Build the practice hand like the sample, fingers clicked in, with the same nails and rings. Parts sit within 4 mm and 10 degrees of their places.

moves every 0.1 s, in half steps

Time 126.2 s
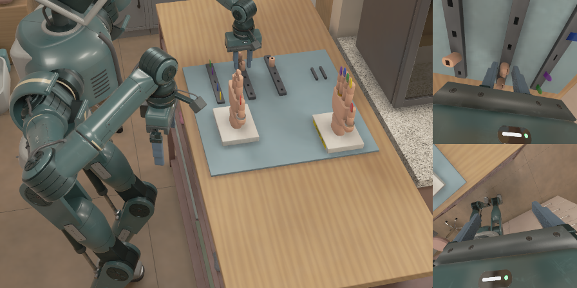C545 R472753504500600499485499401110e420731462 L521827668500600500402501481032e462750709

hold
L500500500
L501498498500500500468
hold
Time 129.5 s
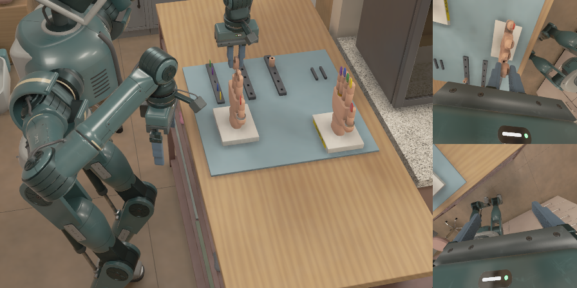C545 R472753505500600499485499401110e420731462 L513776605500600501402500480018e483724674

hold
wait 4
L501506503
L502512505499500497500
L500518504
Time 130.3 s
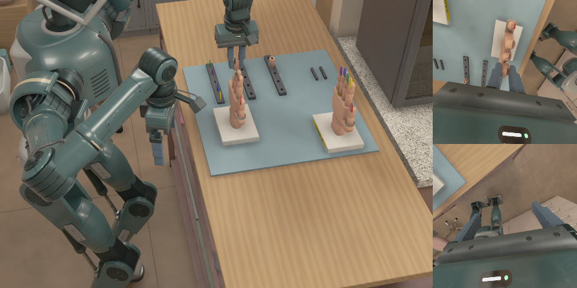C545 R472753504500600499485499401110e420731462 L513778606501600501402501480018e483724675

L499520502
L500520500
L500516500
L500508500e499496497
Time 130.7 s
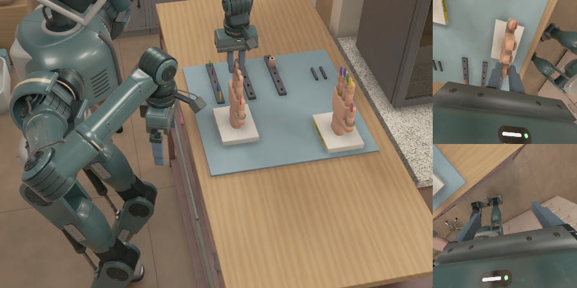C545 R472753504500600499485499401110e420731462 L513782606501600501402501480018e483726675

hold
L500500500
hold
hold
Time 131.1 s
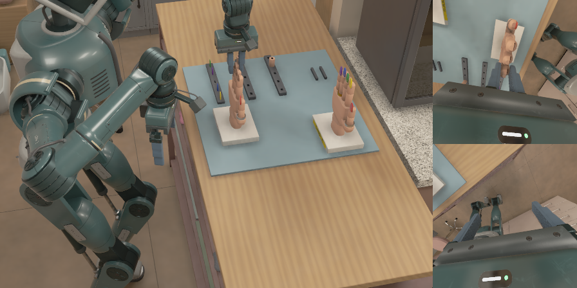C545 R472753505500600499485499401110e420731462 L513782606501600500402501480018e483725675

hold
L500504500
L500506500
L500508500
L500508500500500500514
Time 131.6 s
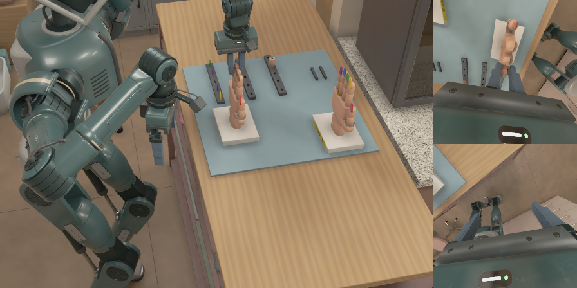C545 R472753505500600499485499401110e420731462 L513783606501600500402501480018e483726675

L500506500
hold
hold
hold
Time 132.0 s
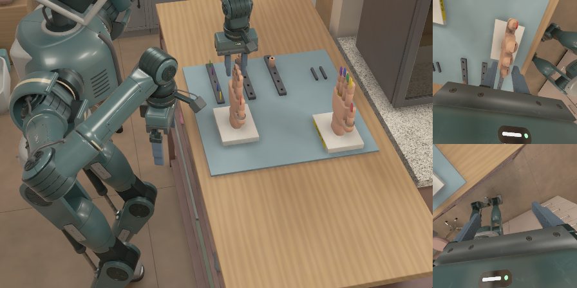C545 R472753505500600499485499401110e420731462 L513784606501600500402501480032e483726675

L500494500
L500486500
L499470502
L502456507
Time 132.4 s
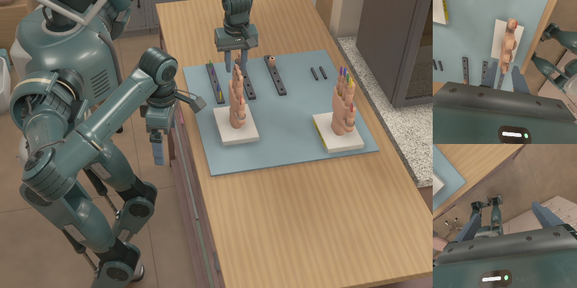C545 R472753505500600499485499401110e420731462 L513779607501600501402501480032e483725675

L511456526
L522466547
L533488569e483504538
L542510585e482514547
